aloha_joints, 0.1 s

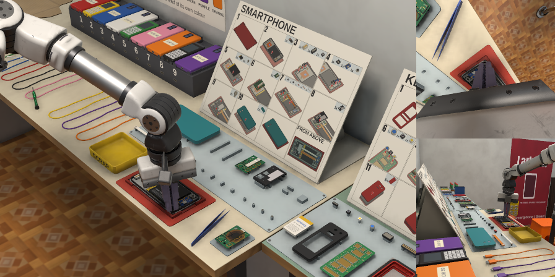R joints -35 107 109 121 84 64 -133, 629 -153 24, 2 -2 -100, -78 63 -2, 3. Torso joints 619. Camera -232 -897 949, 67 49 -56, 57 -82 -5
[-0.608, 1.876, 1.900, 2.108, 1.474, 1.120, -2.322, 0.03, 0.619]

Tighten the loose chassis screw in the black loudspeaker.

[-0.607, 1.872, 1.904, 2.107, 1.477, 1.117, -2.316, 0.04, 0.619]
